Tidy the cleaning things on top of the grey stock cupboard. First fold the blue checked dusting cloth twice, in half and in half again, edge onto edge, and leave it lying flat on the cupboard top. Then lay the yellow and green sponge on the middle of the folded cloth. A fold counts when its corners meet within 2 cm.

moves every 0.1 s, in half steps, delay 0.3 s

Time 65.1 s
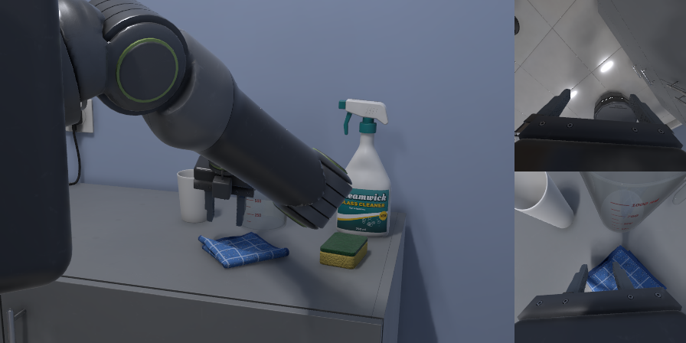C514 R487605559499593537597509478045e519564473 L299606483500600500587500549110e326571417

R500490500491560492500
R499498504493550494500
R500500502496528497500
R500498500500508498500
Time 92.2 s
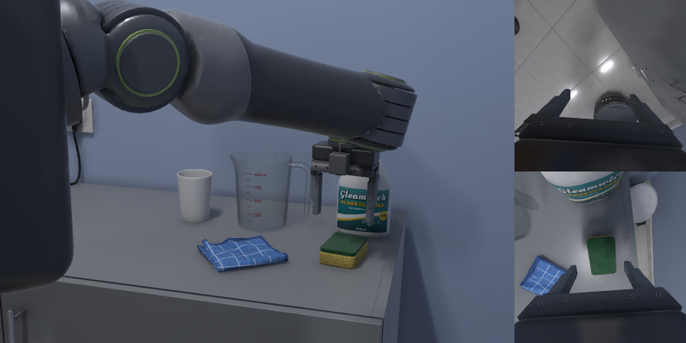C514 R542597541500600500591500458088e539536468 L299606483500600500587500549110e326571417

hold
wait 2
R499498494
hold
R499496496
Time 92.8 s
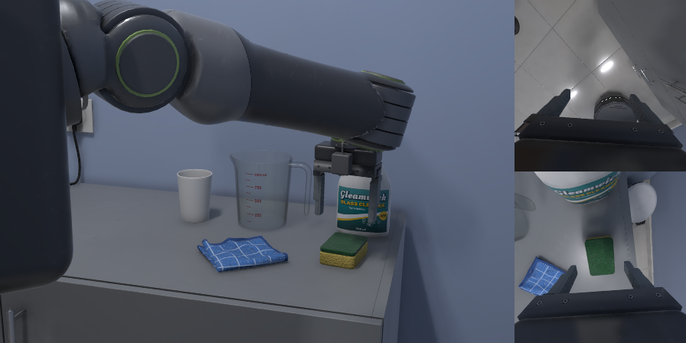C514 R542597541500600500591500458088e539537468 L299606483500600500587500549110e326571417

hold
hold
R500518498500498500496
R500542498500494500500
R500556498502494500500
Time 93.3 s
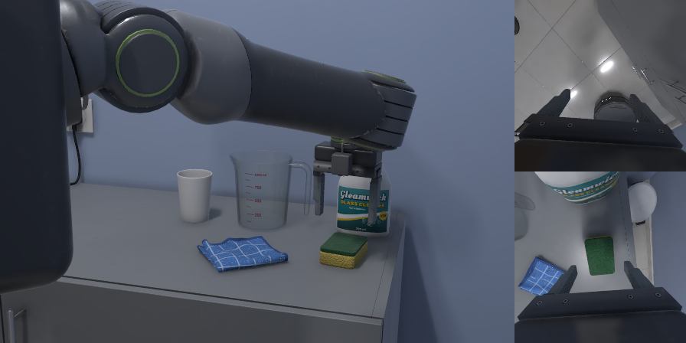C514 R542597541500600500591500458088e539536468 L299606483500600500587500549110e326571417

R500556498502496498500
R498550498
R498540498500498500500
R499522496
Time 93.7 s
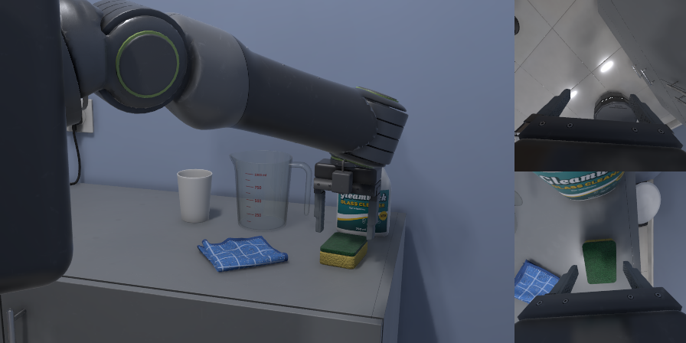C514 R542607542500600500592500461084e537542468 L299606483500600500587500549110e326571417

hold
R501496496
R501496496500500500466
hold
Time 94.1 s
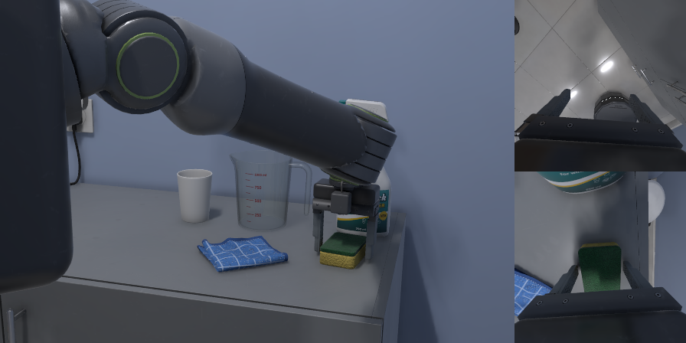C514 R542615542500600500592500462084e534548469 L299606483500600500587500549110e326571417

hold
hold
hold
hold
hold
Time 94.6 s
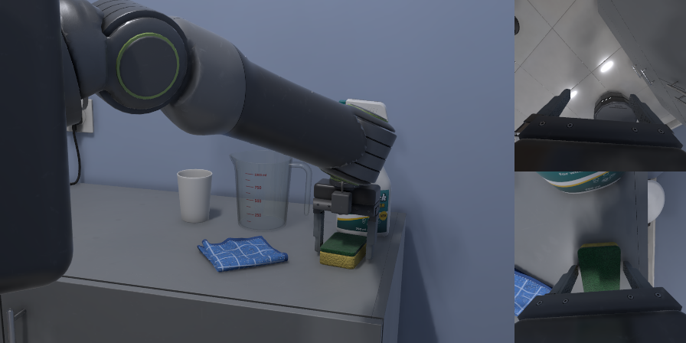C514 R542615542500600499592500462083e534548469 L299606483500600500587500549110e326571417

hold
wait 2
R495478497
R486458497500502498500
R462444496500514498500
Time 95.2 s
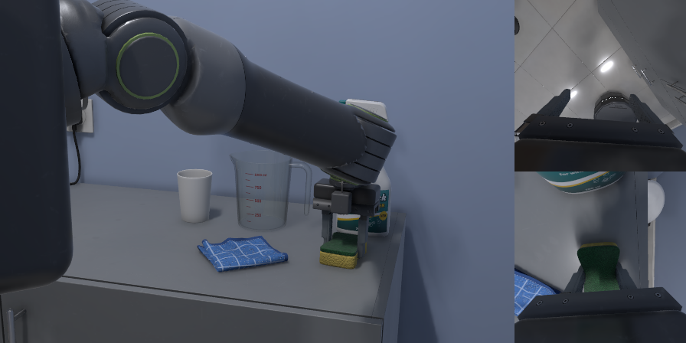C514 R542615542500600500592500462051e534548469 L299606483500600500587500549110e326571417

R436440495500528500500
R415448497502542500500
R402464498500550502500
R394478499500556502500
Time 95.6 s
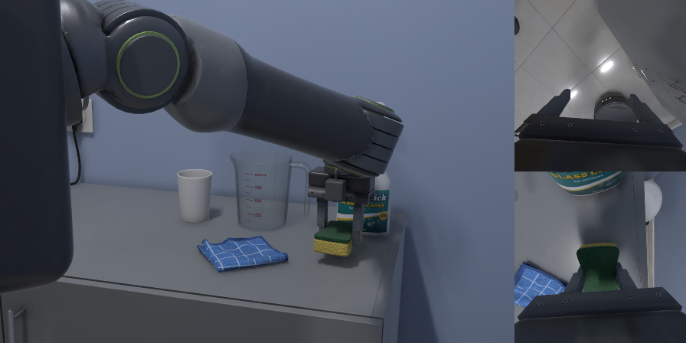C514 R538607542501600500591499458051e536544468 L299606483500600500587500549110e326571417

R394488499500558500500
R396502497500552500500
R405510497500542502500
R429520498500526502500
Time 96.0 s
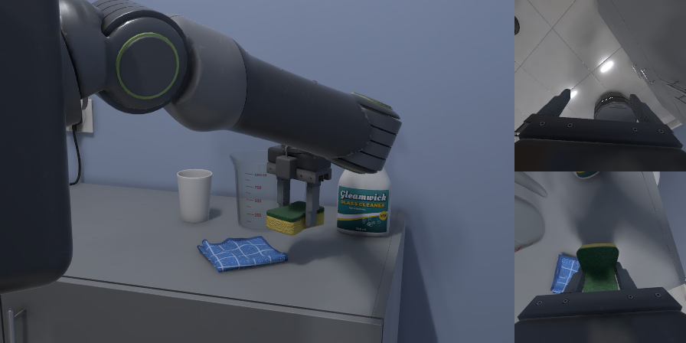C514 R517599542500600500570500428051e534545470 L299606483500600500587500549110e326571417

R456524497500512500500
R480516496
R495504497
hold
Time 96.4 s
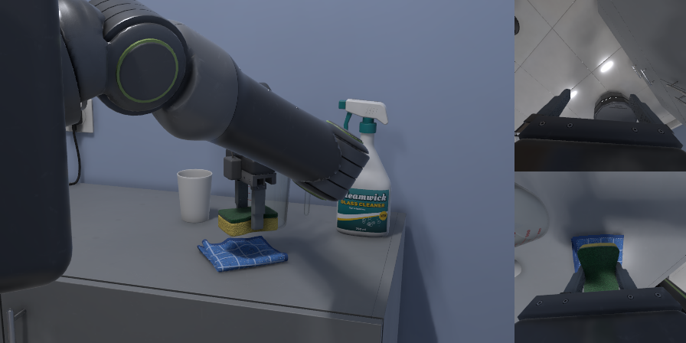C514 R498602542500600500544500410051e525556474 L299606483500600500587500549110e327571417

hold
R503508496
R507520497
R506528499
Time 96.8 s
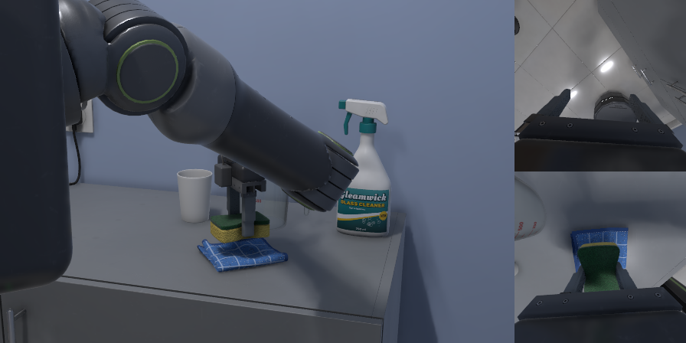C514 R495604542500600499543499410051e522558474 L299606483500600500587500549110e327571417

R502528498
R496524497
R493518496502500500520
R491508496
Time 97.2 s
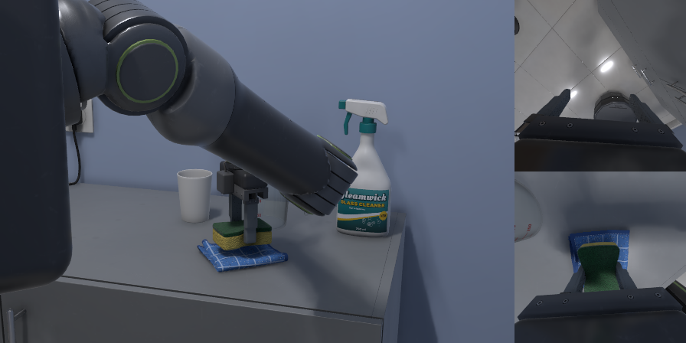C514 R496608542500600499543499410051e522560474 L299606483500600500587500549110e327571417

R497500495
hold
hold
hold
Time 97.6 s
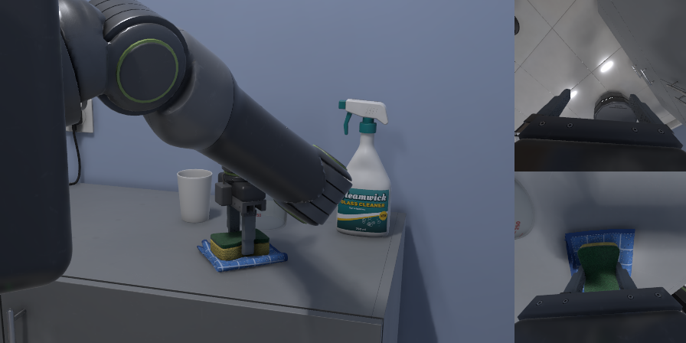C514 R495613542500600500543500410051e520563473 L299606483500600500587500549110e327571417

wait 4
R500498498
hold
hold
hold
R498480498
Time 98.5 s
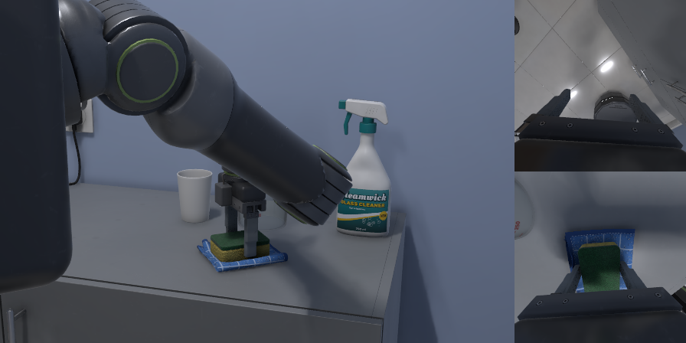C514 R495613542500600500543500410071e520563473 L299606483500600500587500549110e327571417

R499460496500502500539
R497440493501500496500
R496428489503500495500
R493422482506500491500
R492426478506500489500
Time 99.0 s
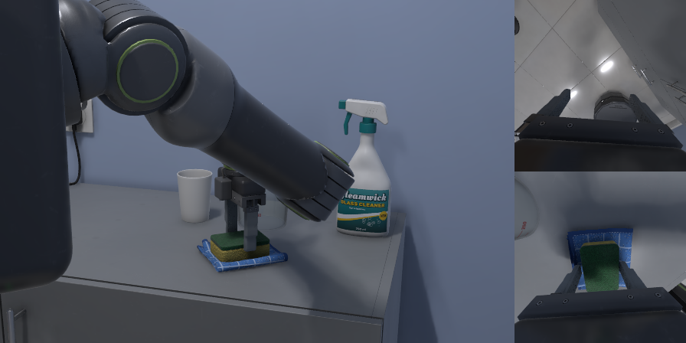C514 R495609542500600500542500409071e521561473 L299606483500600500587500549110e327571417

R492440478504500491500
R494458480503500495500
R497478487
hold
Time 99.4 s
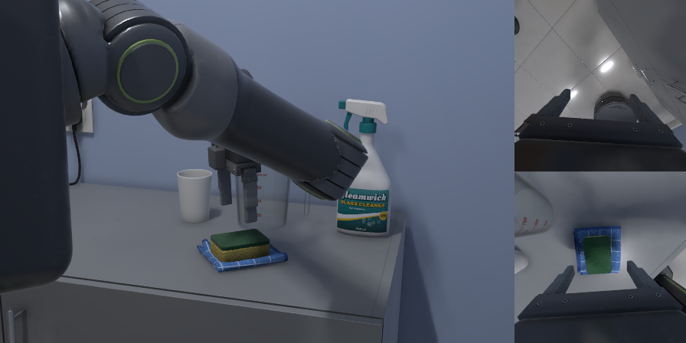C514 R494593539506600504543501410106e526554474 L299606483500600500587500549110e327571417

hold
hold
R498498498
hold
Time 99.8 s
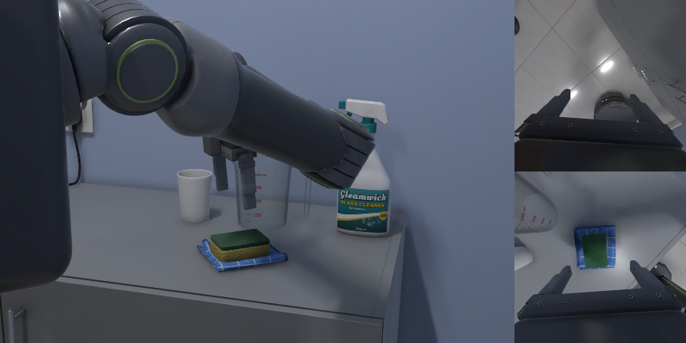C514 R493588537509599505543501410110e528551475 L299606483500600500587500549110e327571417

hold
hold
hold
hold
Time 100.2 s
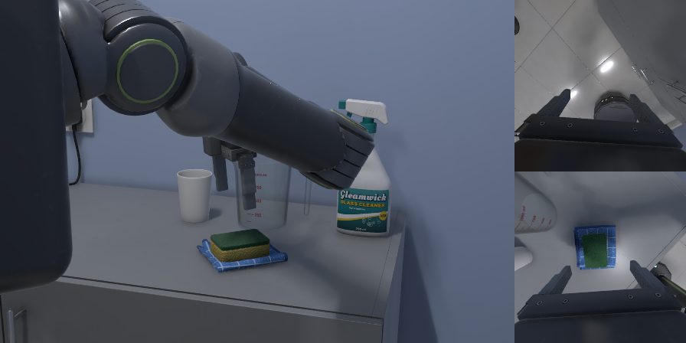C514 R493588537509599505543501410110e527551475 L299606483500600500587500549110e327571417

hold
hold
hold
hold
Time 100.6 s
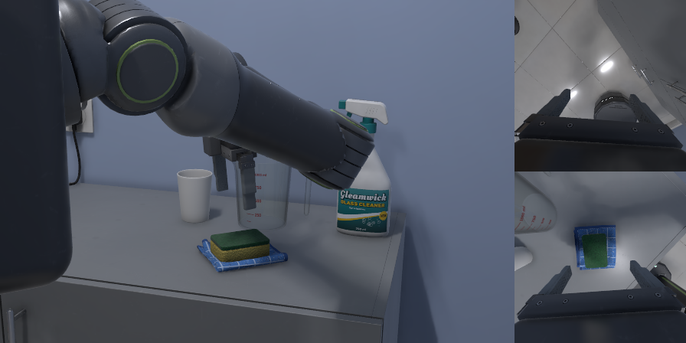C514 R493588537509599505543501410110e527551475 L299606483500600500587500549110e327571417

hold
hold
hold
hold
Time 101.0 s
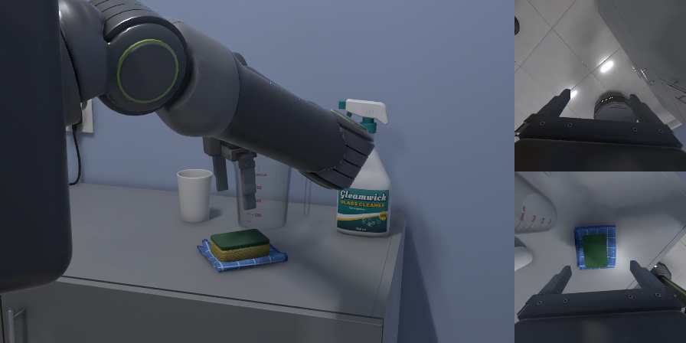C514 R493588537509599505543501410110e527551475 L299606483500600500587500549110e327571417

done
